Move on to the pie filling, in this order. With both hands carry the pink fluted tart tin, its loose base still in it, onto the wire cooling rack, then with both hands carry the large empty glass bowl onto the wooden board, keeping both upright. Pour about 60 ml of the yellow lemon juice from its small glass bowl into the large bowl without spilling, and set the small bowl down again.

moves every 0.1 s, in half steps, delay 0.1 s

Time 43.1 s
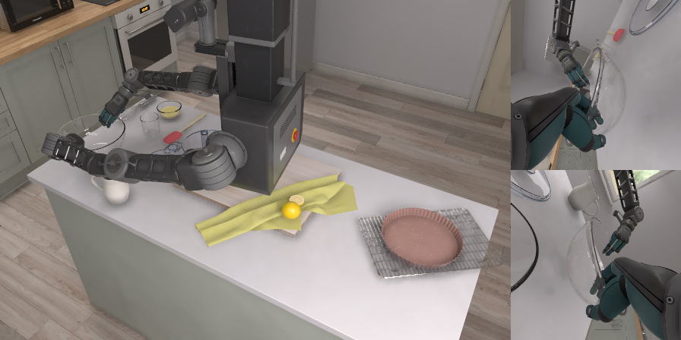C539 R343774672447584507469489406020t515527624i521562625m504563625r487563621e449717652 L320775615458585533455512411016t515472624i524441626m507441626r490460566e399722530

Rt500504500i500495500m500495500r500495500 Lt500495500i500506500m500506500
Rt500504500i500494500m500495500r500495500 Lt500495500i500506500m500505500
Rt500504500i500494500m500495500r500495500 Lt499495500i500504499m500504499
Rt500505500i500499499m500495500r500495500 Lt499495500i499501499m500501499
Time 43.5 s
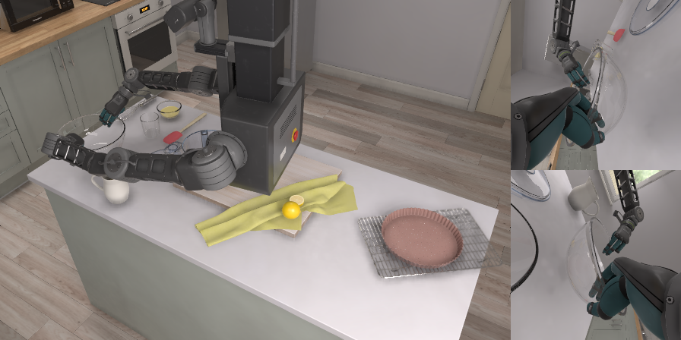C539 R343774672447584507469488406010t515532624i521556626m504557625r487558621e449717652 L320774615458584533455512411004t516466624i524446626m507447626r490460566e399722530

Rt500505500i500500499m500495500r500495500 Lt500499500i499503499m500502499
Rt500505500m500496500r500495500 Lt501488496i498509497m499508496r500500499
Rt500505500m500499500r501500500 Lt503477490i496516494m498514493r500500497
Rt500505499i500497499m500498499r501498499 Lt504469485i495519491m498517490
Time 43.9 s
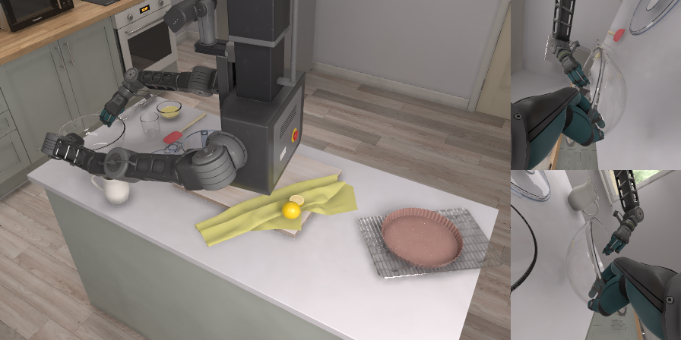C539 R343773672447584507469488406003t515537625i521556625m504553626r487554622e449717652 L320774615458585533455512411000t515463624i524448626m506449625r490460565e399722530

Rt501516494i499490497m500494497r501496498 Li495518492r500500497
Rt503526487i499484493m501490495r501494498 Lr500500497
Rt504529485i499482492m501489494r501494497 Li497518492m499516491
Rt503530485i499482492m501488494 Li498519492r500500497
